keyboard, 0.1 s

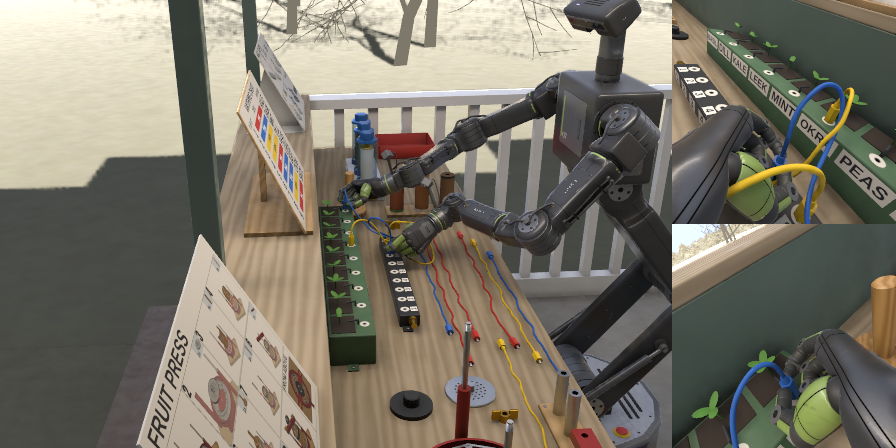R 6 793 1961, -69 54 -47, -57 -1 82, 0, tips 17 37 104, 19 61 107, 6 45 63, -11 43 56, -22 42 50. L 121 833 1754, -79 58 19, 30 9 95, 0, tips 17 -36 105, 18 -58 108, 7 -45 63, -10 -43 56, -22 -42 51. Base. Camera 886, -1 40 92, 100 2 0

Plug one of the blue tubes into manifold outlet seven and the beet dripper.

R> f1 i1 l1 x1 L> f2 x1
